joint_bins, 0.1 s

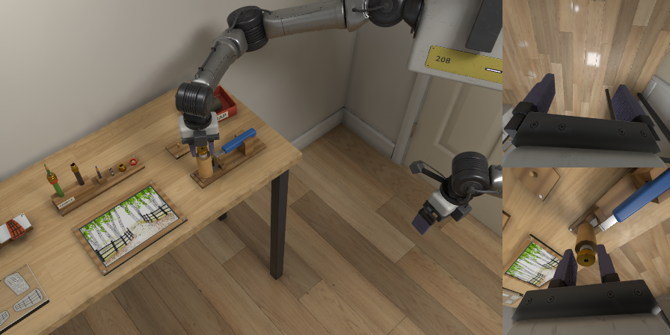R joints 31 72 -26 87 74 -95 -26, 457 -591 124, 0 0 -100, -51 86 0, 35. L joints 66 24 -77 110 69 -90 137, 445 14 104, 3 -16 -99, -82 56 -11, 94. Torso joints 394. Base. Camera 1200 -133 1108, -58 -25 -78, -37 93 -2

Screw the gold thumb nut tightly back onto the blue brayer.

130 129 126 128 129 129 86 94 128 128 128 128 128 128 128 255 128 128 128 128
